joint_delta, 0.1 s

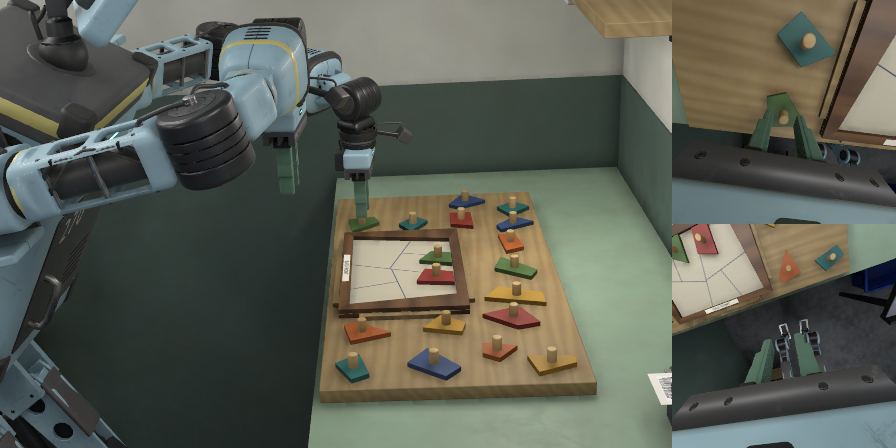R joints 130 10 -83 97 -76 97 -91, 424 21 255, 0 0 -100, 0 -100 0, 30. L joints 119 70 -104 100 89 -77 31, 480 429 59, 1 -1 -100, 1 -100 1, 30. Torso joints 404. Base. Camera 720 -1514 799, -14 92 -37, 99 13 -6

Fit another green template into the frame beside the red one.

L484496497495492518501500
